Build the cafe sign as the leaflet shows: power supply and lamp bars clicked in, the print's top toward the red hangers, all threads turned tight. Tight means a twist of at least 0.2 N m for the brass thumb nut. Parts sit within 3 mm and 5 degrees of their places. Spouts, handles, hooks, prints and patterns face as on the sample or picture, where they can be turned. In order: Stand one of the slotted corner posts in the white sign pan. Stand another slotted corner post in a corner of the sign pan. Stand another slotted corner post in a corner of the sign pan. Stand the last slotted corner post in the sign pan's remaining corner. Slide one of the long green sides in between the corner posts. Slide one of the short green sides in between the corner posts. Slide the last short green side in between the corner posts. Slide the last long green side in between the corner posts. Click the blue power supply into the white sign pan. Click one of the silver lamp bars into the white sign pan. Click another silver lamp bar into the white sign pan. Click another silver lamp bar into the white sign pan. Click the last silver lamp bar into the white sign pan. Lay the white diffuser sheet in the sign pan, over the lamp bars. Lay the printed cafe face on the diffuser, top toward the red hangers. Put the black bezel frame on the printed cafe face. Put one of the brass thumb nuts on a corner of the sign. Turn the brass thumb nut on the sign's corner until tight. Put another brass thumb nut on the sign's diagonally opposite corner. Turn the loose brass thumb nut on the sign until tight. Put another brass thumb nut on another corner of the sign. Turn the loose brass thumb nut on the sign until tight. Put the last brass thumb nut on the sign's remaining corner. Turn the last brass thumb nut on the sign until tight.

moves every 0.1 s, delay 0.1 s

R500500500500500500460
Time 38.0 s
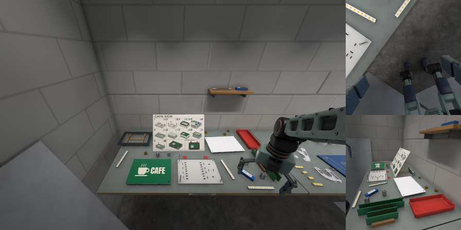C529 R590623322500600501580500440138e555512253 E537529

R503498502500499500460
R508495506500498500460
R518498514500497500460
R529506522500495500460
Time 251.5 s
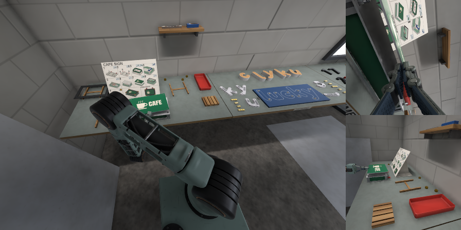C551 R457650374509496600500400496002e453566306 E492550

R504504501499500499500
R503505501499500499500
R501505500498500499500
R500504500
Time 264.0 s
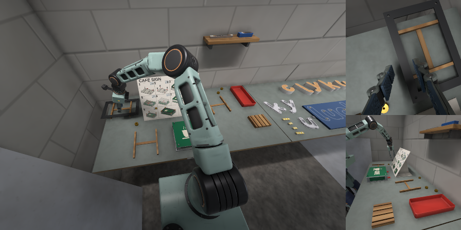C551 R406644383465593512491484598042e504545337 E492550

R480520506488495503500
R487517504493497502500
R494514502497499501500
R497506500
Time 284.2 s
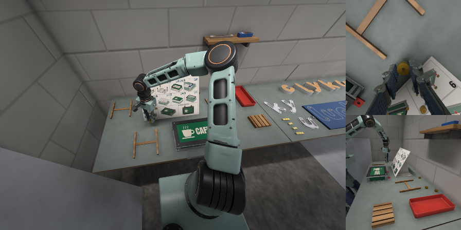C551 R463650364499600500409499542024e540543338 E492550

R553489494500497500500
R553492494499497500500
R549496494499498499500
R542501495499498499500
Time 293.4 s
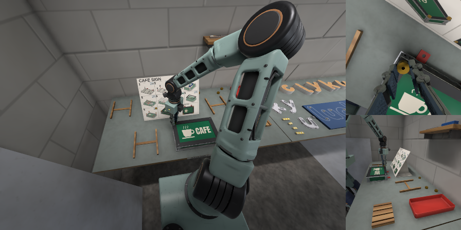C551 R500650360501600500565499576024e549521317 E492550

R499501501500557500500
R499501501500557500500
R499501501500556499500
R499501501500556499500e482494495
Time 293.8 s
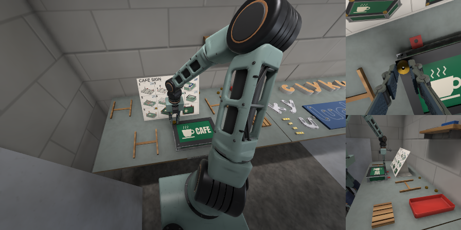C551 R500650360501600500600499503024e540517315 E492550

R500501501500557499500
R500501501501556499500
R500501501500556499500
R501501501500556499500e484497497
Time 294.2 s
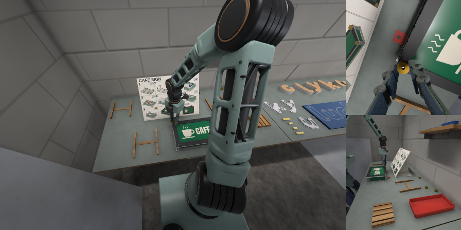C551 R500650361500600500569500427024e533515312 E492550

R501501500500556499500
R501501500500556499500
R501501500500557499500
R501501500500552499510e487499497
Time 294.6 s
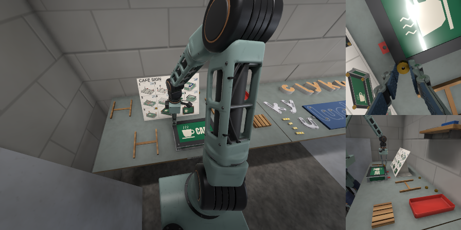C551 R500650361499600500492500400024e526513310 E492550

R501501500500534499509
R501501500500514499500
hold
hold
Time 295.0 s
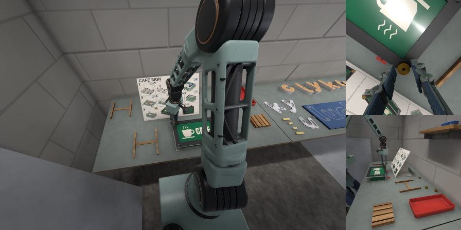C551 R500650361500600500452500412033e522513309 E492550

hold
hold
R500500500500478500500
R500500500500457500500
R500500500499449501500
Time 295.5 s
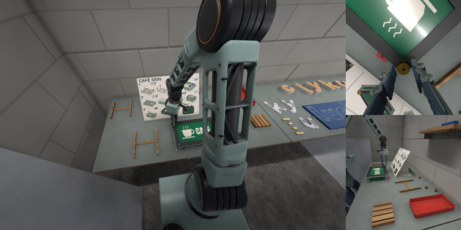C551 R500650361500600500472500404033e523513309 E492550

R499500500499448501500
R500500500500448500500e516503505
R500500499500448500500
R500500500500449501500
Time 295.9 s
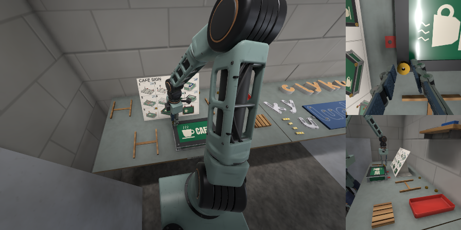C551 R500650360501600500547499412033e529514311 E492550

R499500500500448501500
R500500500500448500500
R500500500499448500500e518507506
R500500500499448500500
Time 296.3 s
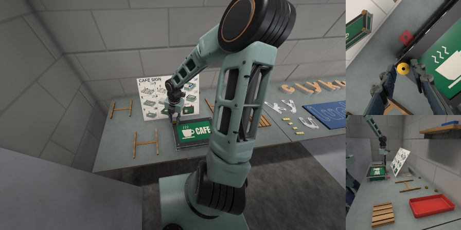C551 R500650360501600500596499471033e535515313 E492550

R500500500500448500500
R499500500500449500500e518507506
R499500500500448500500
R501500501500448501500
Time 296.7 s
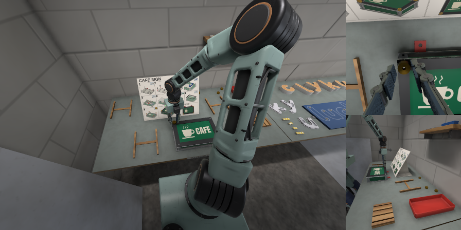C551 R500650361501600500589499547033e543518316 E492550

R500500500500449501500
R500500500500448500500e521512507
R500501500500448500500
R500501500500448500500
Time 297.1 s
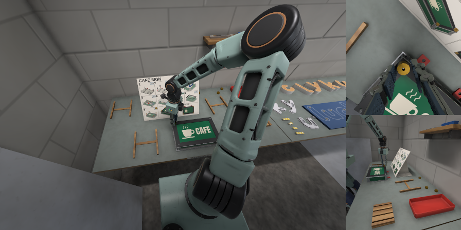C551 R500650361501600501531499595033e551523318 E492550

R499500500500448500500
R499500500500449500500e519516506
R500500500500449500500
R501500500500448500500
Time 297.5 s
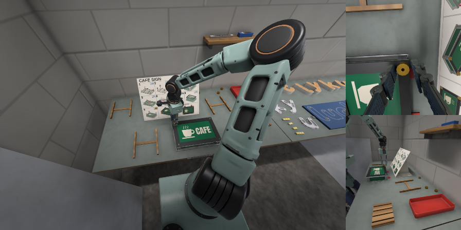C551 R500650361501600501455500589033e559529321 E492550

R500500500500448500500e518517507
R500500500500448500500
R500500500500448500500
R499500500500449500500e515519505
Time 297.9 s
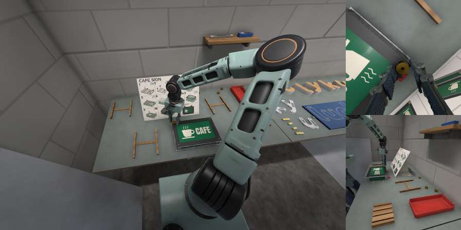C551 R500650361500600500405500532033e567536323 E492550

R499500500500452500500
R501500500500470500500
R500500500500489500500
hold
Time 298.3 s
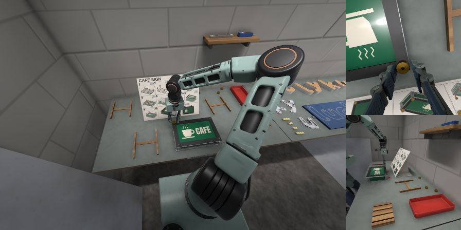C551 R500650361500600500403500477033e572542325 E492550

R500501500500500500467
R500500500
hold
hold
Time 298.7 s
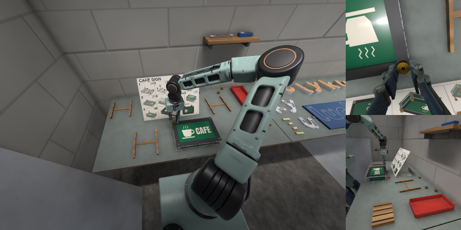C551 R500650361500600500403500476025e572542325 E492550

hold
hold
R499500500500504501500
R499500500500524501500
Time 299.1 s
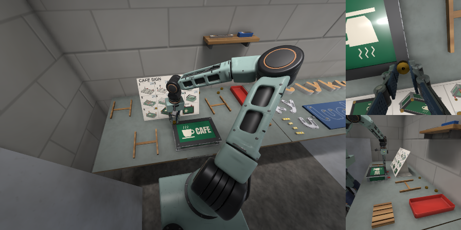C551 R500650361500600500403500477024e571542325 E492550

R499500500500544500500e490486496
R499500500500554500500
R498500500500557500500
R498500500500557500500e484481494
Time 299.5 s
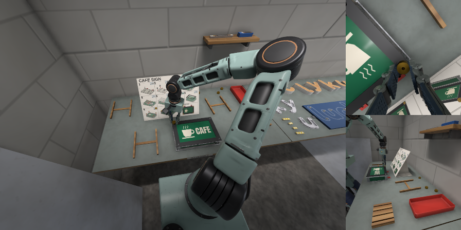C551 R500650361500600500408500540024e568537324 E492550

R498500500500556500500
R498500500500555500500
R498500500500556500500e480484494
R498500500500557500500
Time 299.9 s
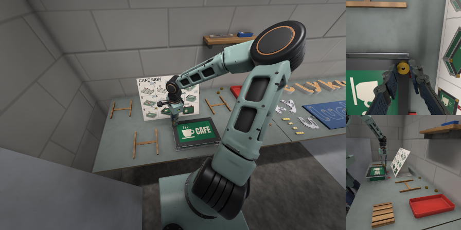C551 R500650361501600501468500595024e560529321 E492550

R498500500500557500500
R498500500500557500500e479487494
R498500500500556500500
R499500500500556500500
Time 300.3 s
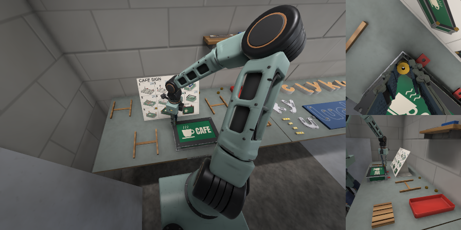C551 R500650360501600500549499587024e551523318 E492550

R499501501500557500500
R499501501500557499500e480491496
R499501501500557499500
R499501501500557500500
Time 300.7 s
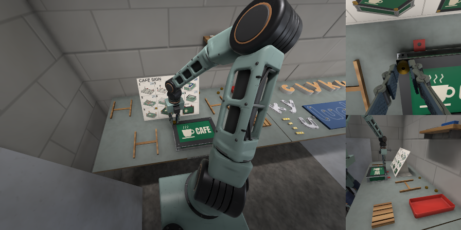C551 R500650360501600500598499522024e542518316 E492550

R500501501500556499500
R500501501500556499500e483495495
R500501500501557499500
R500501500501556499500
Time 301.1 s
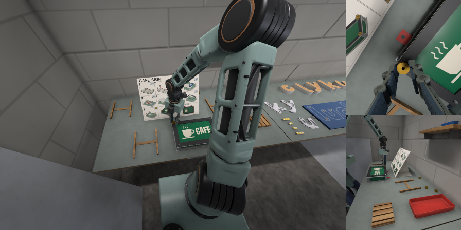C551 R500650361500600499582499443024e535516313 E492550

R500501500500557499500
R501501500500556499500e485497497
R501501500500556499500
R501501500500556499500
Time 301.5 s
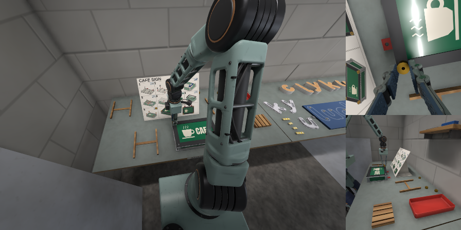C551 R500650361500600500512500401024e528514311 E492550

R501501500500556499500
R501501500500555499500
R501501499500552499510
R501501499500534499509
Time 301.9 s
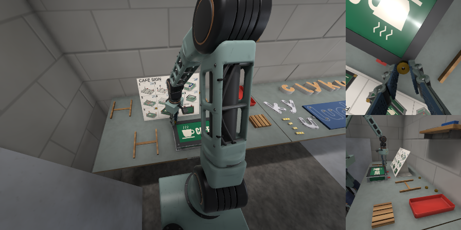C551 R500650361499600500434500424024e521513309 E492550

R501501499500514499500
hold
hold
hold
hold
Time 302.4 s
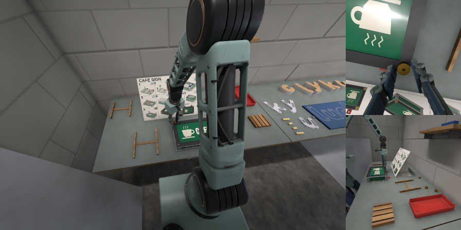C551 R500650360500600500420500440033e518513308 E492550

R500500500500477500500
R500500500500454500500
R501500500499445500500
R500500500499445501500
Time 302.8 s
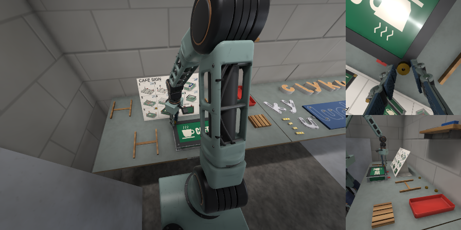C551 R500650360500600500453500412033e520513309 E492550

R499500501500445501500
R500500501500445501500
R500500500500446500500
R500500500500445500500
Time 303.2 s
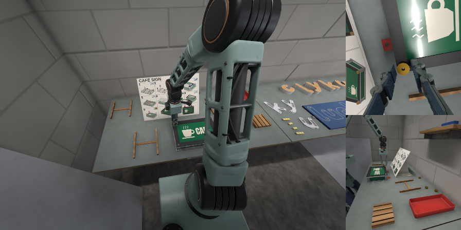C551 R500650361500600500533500405033e526513311 E492550

R499500500499445500500e518504506
R500500500499445500500
R500500500500446501500
R500500499500445501500
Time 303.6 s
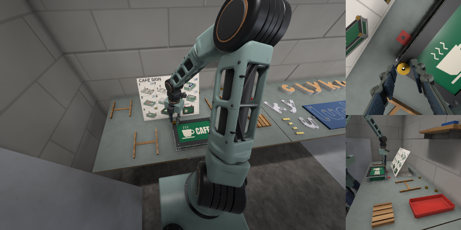C551 R500650361501600500592499460033e532515313 E492550

R500500500500445500500
R500500501500446500500e520508507
R499500500499445500500
R500500500500445500500
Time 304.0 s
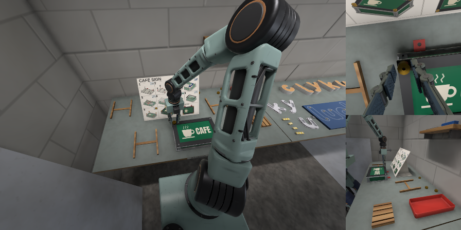C551 R500650361501600500592499540033e540517315 E492550

R500500500500445500500
R500500500500445500500e522511506
R500500501500445501500
R500500500500445500500
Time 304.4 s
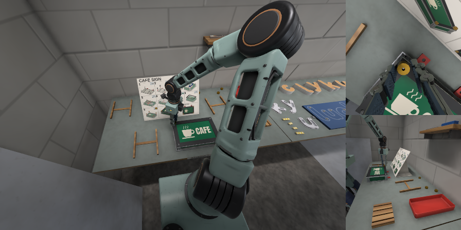C551 R500650361501600501533499594033e548521317 E492550

R500500499500445500500
R499500499500444500500e522516507
R500501500500444500500
R500501500500444500500
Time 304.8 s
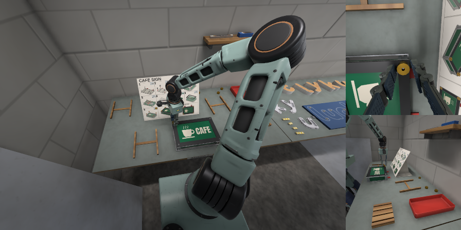C551 R500650360501600501452499588033e557527320 E492550

R500500500500446500500
R500500500500445500500e519520507
R500500500500445500500
R500500501500448500500
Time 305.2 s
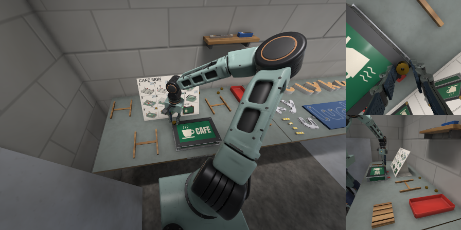C551 R500650360500600501403500525033e566535323 E492550

R500500500500468500500
R500500500500488500500
R500500500
R500500500500500500467
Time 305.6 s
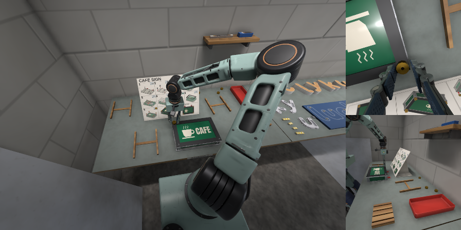C551 R500650361500600500401500486033e569539324 E492550

hold
hold
hold
hold
